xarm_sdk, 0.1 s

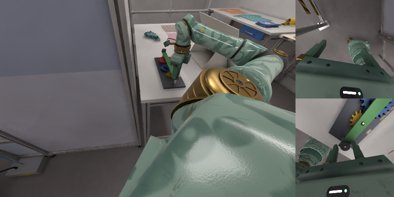R 235 -567 938, -1 -1 -100, -9 -100 1, 42. L 409 389 998, 1 0 -100, 0 -100 0, 110. Base. Head -62 48. Camera 143 -70 1278, 31 -59 -74, -88 -47 0
right.set_servo_cartesian([235.0, -566.8, 937.6, 179.6, 0.6, -5.0])
right.set_gripper_position(326)
left.set_servo_cartesian([409.4, 389.1, 998.2, 179.8, -0.3, 0.1])
left.set_gripper_position(850)
base.move(0.0, 0.0, 0.0)
head.move(-62.0, 48.0)

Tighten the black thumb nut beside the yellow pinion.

right.set_servo_cartesian([235.5, -566.7, 937.6, 179.4, 0.5, -4.7])
left.set_servo_cartesian([409.3, 389.0, 998.4, 179.8, -0.3, 0.1])
base.move(-0.1, 0.0, 0.0)
